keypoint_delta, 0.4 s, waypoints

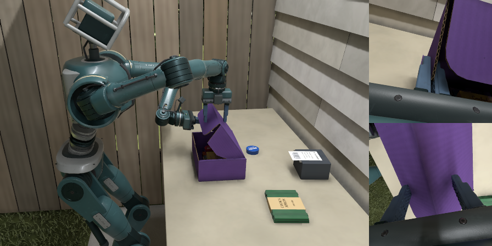R 115 527 1287, -3 100 0, 100 3 7, 68. L 101 597 1432, 98 14 10, 10 -1 -100, 3. Base. Camera 1547, -1 39 92, 100 1 0

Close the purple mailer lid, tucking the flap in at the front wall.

R517514501492495499482503498 L501499499499501507500500498 B500500500
